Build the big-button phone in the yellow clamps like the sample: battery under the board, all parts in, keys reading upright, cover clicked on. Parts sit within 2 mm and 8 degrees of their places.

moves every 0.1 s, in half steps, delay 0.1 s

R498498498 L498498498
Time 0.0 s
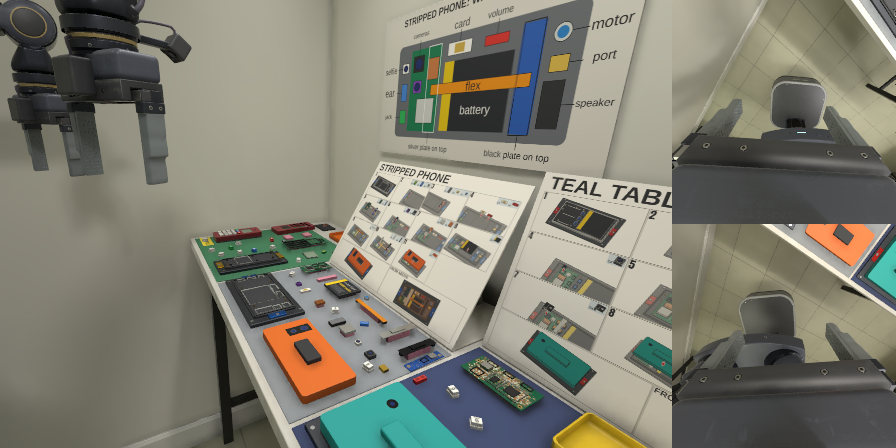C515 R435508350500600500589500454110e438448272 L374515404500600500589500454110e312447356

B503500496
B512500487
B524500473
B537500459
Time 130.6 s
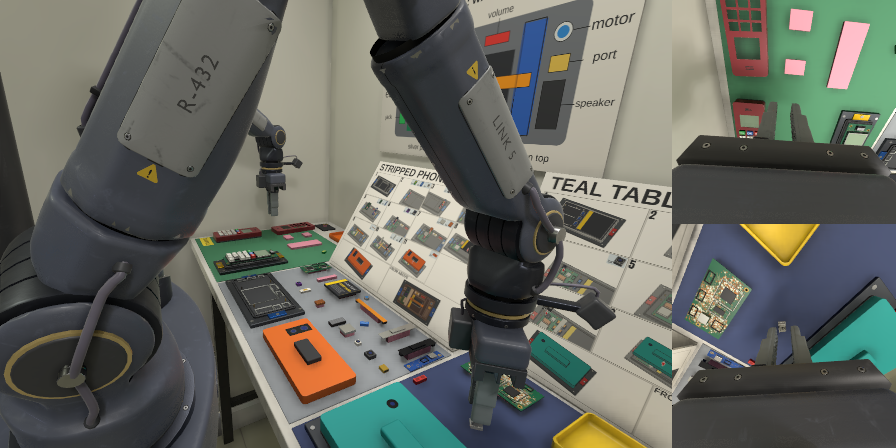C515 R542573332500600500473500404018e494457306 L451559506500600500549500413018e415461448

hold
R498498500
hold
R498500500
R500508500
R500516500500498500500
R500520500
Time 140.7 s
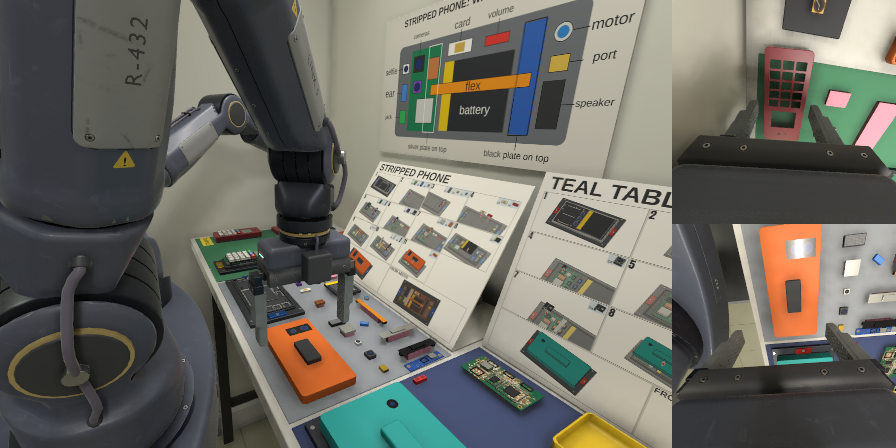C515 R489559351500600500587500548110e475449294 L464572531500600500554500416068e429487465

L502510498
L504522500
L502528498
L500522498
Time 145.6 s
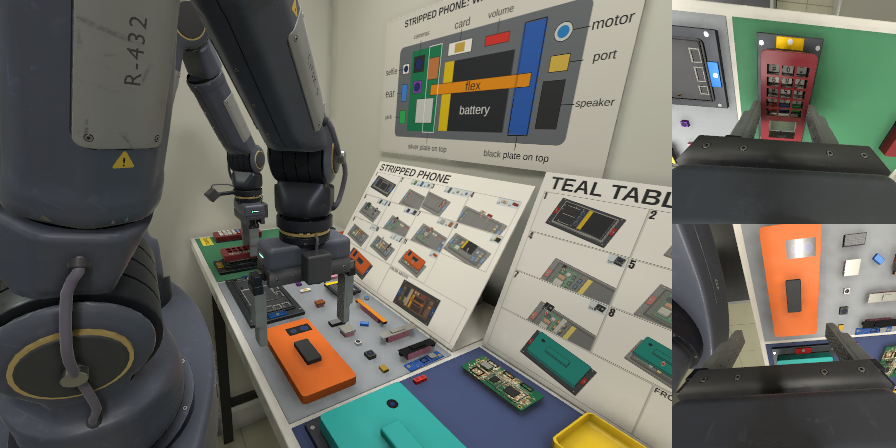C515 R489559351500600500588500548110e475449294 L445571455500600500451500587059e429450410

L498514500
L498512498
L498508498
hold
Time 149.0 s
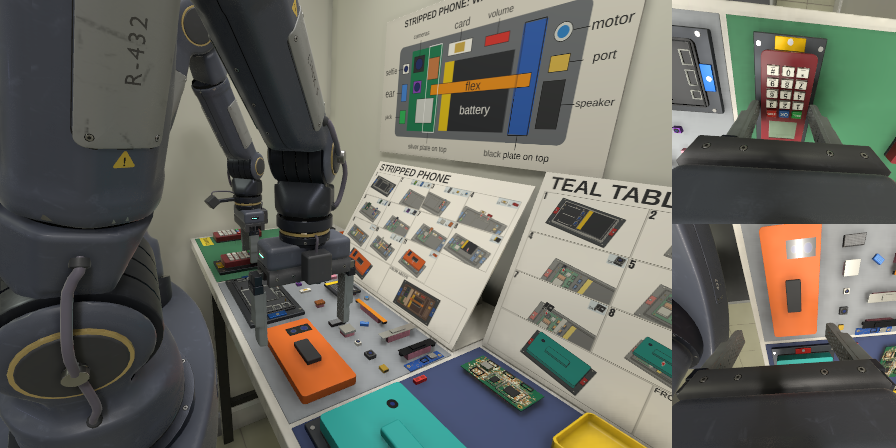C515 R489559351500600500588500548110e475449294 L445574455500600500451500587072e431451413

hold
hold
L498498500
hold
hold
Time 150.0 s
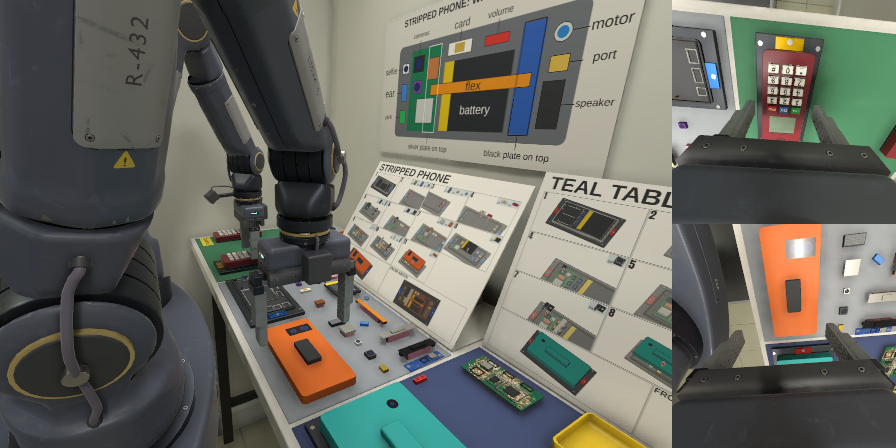C515 R489559351500600500588500548110e475449294 L445568455500600500451500587090e425448407

L452404474
L441416467
L441432467e464500405
L452448474e497508414
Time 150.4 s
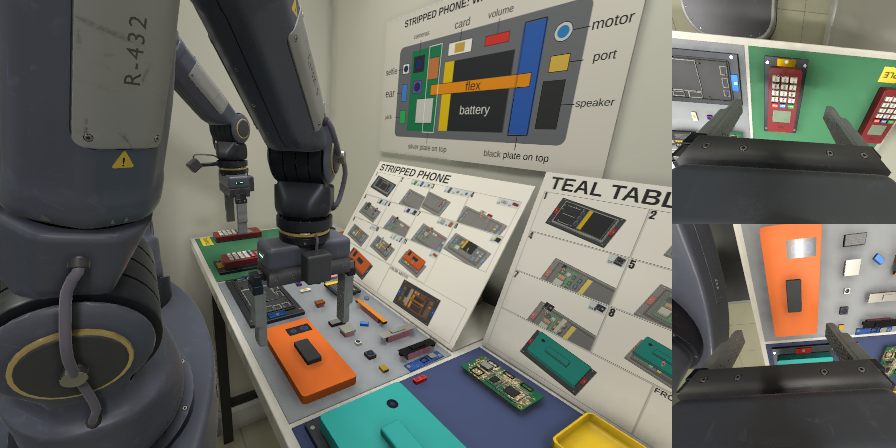C515 R489559351500600500588500548110e475449294 L437551450501600500451500587110e411444395

L468466483
L485486491
L494496497
hold
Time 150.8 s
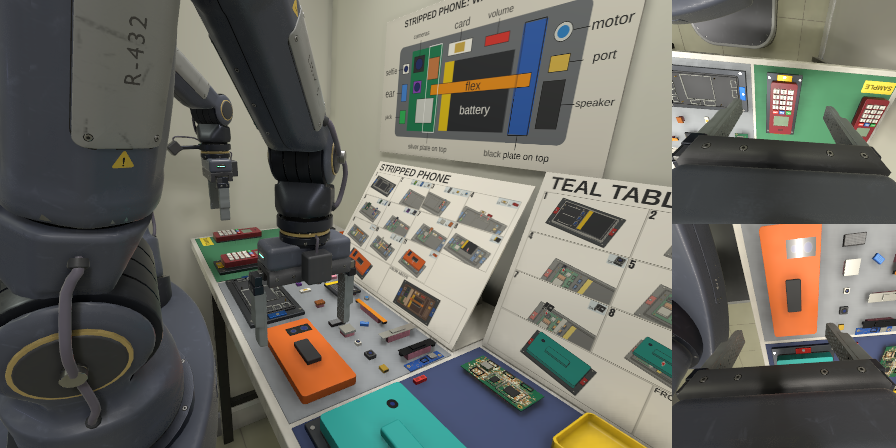C515 R489559351500600500588500548110e475449294 L430544446500600500451500587110e410445382

hold
hold
hold
hold
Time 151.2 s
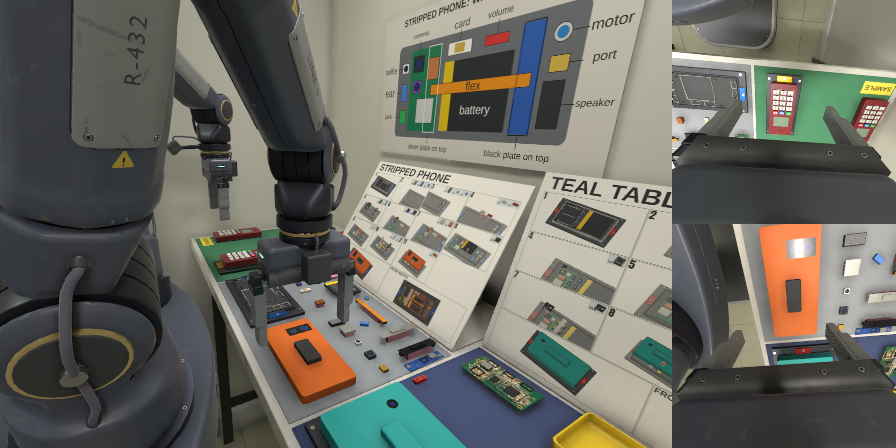C515 R489559351500600500588500548110e475449294 L430544446500600500451500587110e410445382

hold
hold
hold
hold
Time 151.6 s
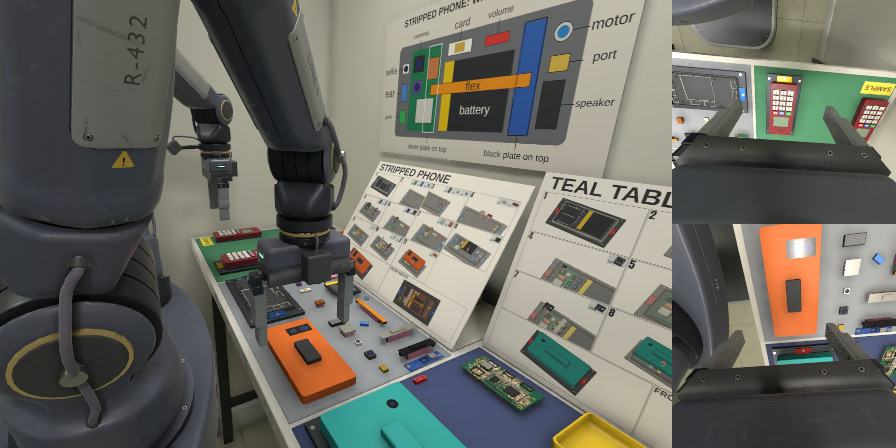C515 R489559351500600500588500548110e475449294 L430544446500600500451500587110e410445382

done
